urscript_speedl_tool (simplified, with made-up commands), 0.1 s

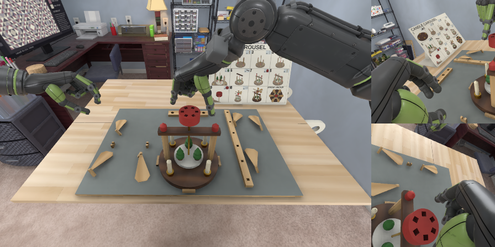R 13 240 336, 3 100 -2, -87 3 49, 69, tips 15 -12 123, 15 101 125, 6 43 74, -10 40 66, -22 39 59. L -266 260 368, 56 83 -2, -59 38 -71, 23, tips 14 -27 124, 24 -66 125, 6 -66 125, -10 -40 66, -21 -39 60. Base. Head 0 42. Camera 500, 0 67 74, 100 0 0

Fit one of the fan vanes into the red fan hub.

right: speedl(in_tool([-0.131, -0.087, -0.023, 0.16, -0.20, -0.30]), a=5)
right: rq_move(128)
right: set_thumb([0.001, 0.018, 0.003])
right: set_index([0.000, -0.010, 0.000])
right: set_middle([0.000, 0.000, 0.000])
right: set_ring([0.000, 0.000, 0.000])
right: set_little([0.000, 0.000, 0.000])
left: speedl(in_tool([0.000, 0.000, 0.000, 0.00, 0.00, 0.00]), a=5)
left: rq_move(193)
left: set_thumb([0.000, 0.000, 0.000])
left: set_index([0.000, 0.000, 0.000])
left: set_middle([0.000, 0.000, 0.000])
left: set_ring([0.000, 0.000, 0.000])
left: set_little([0.000, 0.000, 0.000])
set_base([0.000, 0.000, 0.00])
set_head([0.00, 0.00])
